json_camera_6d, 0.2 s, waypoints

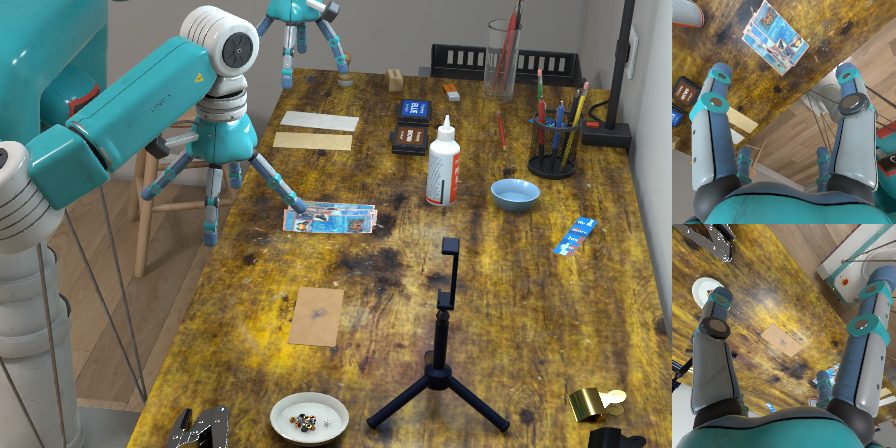R -137 -20 1365, -3 87 49, 13 -49 86, 126, tips 0 -73 123, 94 0 110, 0 72 123, -94 0 110. L -63 -243 1699, -3 87 49, -13 49 -86, 126, tips 0 73 123, 73 0 123, 0 -73 123, -73 0 123. Camera 873, 2 -87 -49
{"right": {"position": [-0.137, -0.020, 1.365], "rotation": [-0.992, -0.085, 0.096, 0.126, -0.486, 0.865], "gripper": 0.126, "thumb": [0.000, -0.073, 0.123], "index": [0.094, 0.000, 0.110], "middle": [0.000, 0.072, 0.123], "ring": [-0.094, 0.000, 0.110]}, "left": {"position": [-0.063, -0.243, 1.699], "rotation": [0.992, 0.085, -0.096, -0.126, 0.487, -0.864], "gripper": 0.126, "thumb": [0.000, 0.073, 0.123], "index": [0.073, 0.000, 0.123], "middle": [0.000, -0.073, 0.123], "ring": [-0.073, 0.000, 0.123]}}

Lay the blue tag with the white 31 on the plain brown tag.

{"right": {"position": [-0.134, -0.023, 1.373], "rotation": [-0.992, -0.084, 0.097, 0.125, -0.486, 0.865], "gripper": 0.121, "thumb": [0.000, -0.064, 0.123], "index": [0.096, 0.000, 0.109], "middle": [0.000, 0.063, 0.123], "ring": [-0.096, 0.000, 0.109]}, "left": {"position": [-0.063, -0.249, 1.710], "rotation": [0.992, 0.084, -0.097, -0.125, 0.487, -0.864], "gripper": 0.126, "thumb": [0.000, 0.073, 0.123], "index": [0.073, 0.000, 0.123], "middle": [0.000, -0.073, 0.123], "ring": [-0.073, 0.000, 0.123]}}
